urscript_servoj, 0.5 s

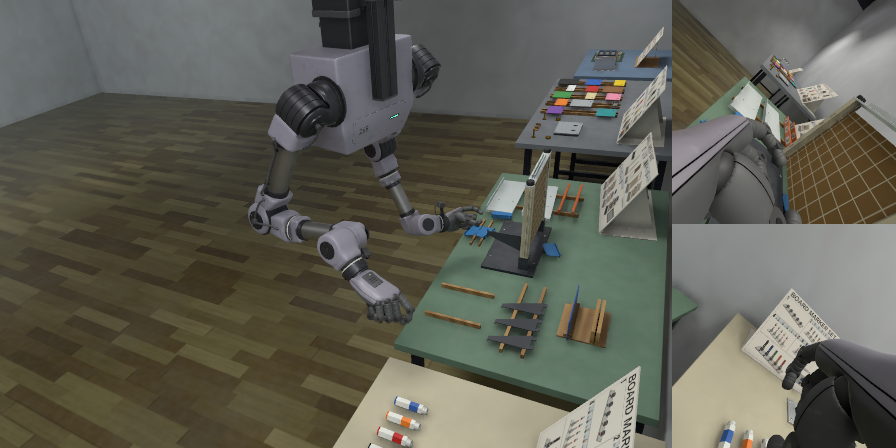R joints -31 8 132 -1 -48 0, 351 -303 296, 26 -11 -96, 96 11 25, 29, tips 15 16 109, 24 77 109, 5 44 74, -11 40 66, -27 37 60. L joints -39 4 70 -101 -68 -118, 143 430 171, 86 50 -13, 51 -85 13, 28, tips 16 -17 109, 24 -76 111, 5 -43 74, -11 -40 66, -27 -38 59. Torso joints 642. Base. Camera 984 -988 1095, -66 58 -49, 70 71 -10
servoj([-0.5487, 0.1399, 2.3007, -0.0137, -0.8461, -0.0054]) # right
rq_move(177) # right
set_thumb([0.015, 0.016, 0.109]) # right
set_index([0.024, 0.077, 0.109]) # right
set_middle([0.005, 0.044, 0.074]) # right
set_ring([-0.011, 0.040, 0.066]) # right
set_little([-0.027, 0.037, 0.060]) # right
servoj([-0.6849, 0.0714, 1.2132, -1.7578, -1.1914, -2.0610]) # left
rq_move(180) # left
set_thumb([0.016, -0.017, 0.109]) # left
set_index([0.024, -0.076, 0.111]) # left
set_middle([0.005, -0.043, 0.074]) # left
set_ring([-0.011, -0.040, 0.066]) # left
set_little([-0.027, -0.038, 0.059]) # left
set_torso([0.642])
set_base([0.000, 0.000, 0.0000])

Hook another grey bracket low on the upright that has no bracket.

rq_move(178) # right
set_index([0.024, 0.076, 0.110]) # right
set_ring([-0.012, 0.040, 0.066]) # right
set_little([-0.027, 0.037, 0.059]) # right
servoj([-0.6455, 0.0493, 1.1535, -1.7761, -1.2772, -1.8889]) # left
rq_move(176) # left
set_thumb([0.016, -0.015, 0.108]) # left
set_index([0.024, -0.077, 0.110]) # left
set_middle([0.005, -0.043, 0.075]) # left
set_ring([-0.011, -0.039, 0.066]) # left
set_little([-0.027, -0.038, 0.060]) # left
